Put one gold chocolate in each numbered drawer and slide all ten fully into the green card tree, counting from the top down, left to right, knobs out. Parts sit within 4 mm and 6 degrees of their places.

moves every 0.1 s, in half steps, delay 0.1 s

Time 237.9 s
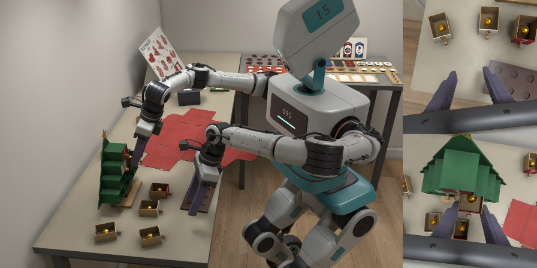C531 R439680516465594505514501599046e491633581 L486699477466594495485500599057e565625432

hold
R503500499
R522500499
R540500499
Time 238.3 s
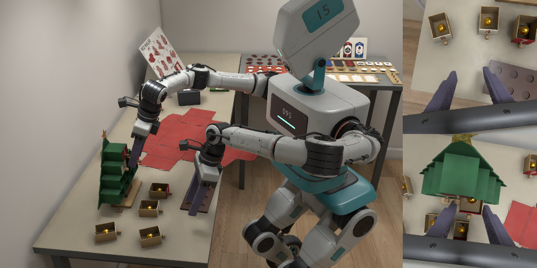C531 R439680516466594505514500599056e491633580 L486699477466594495485500599057e565625432

R546500503
R540502513
R527504526e496496537
R514506534
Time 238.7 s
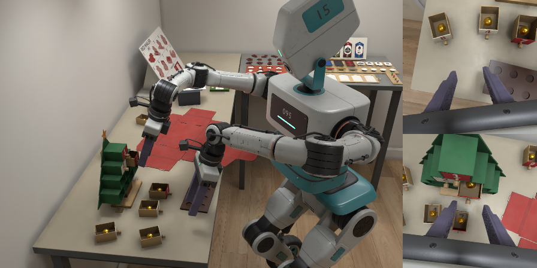C531 R447680517465594505514500599056e490633585 L486699477466594495485500599057e565625432

R503504528
R496504518
R489502509
R484500505
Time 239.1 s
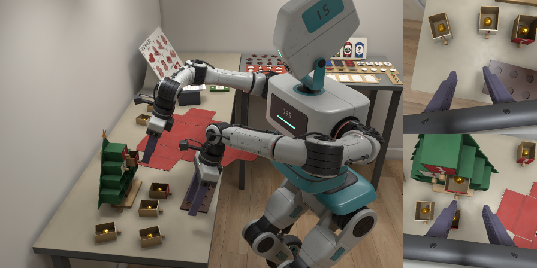C531 R449681523466594505514500599056e489633591 L486699477466594495485500599057e565625432

R478500503
R475500504
R475500504
R480500502
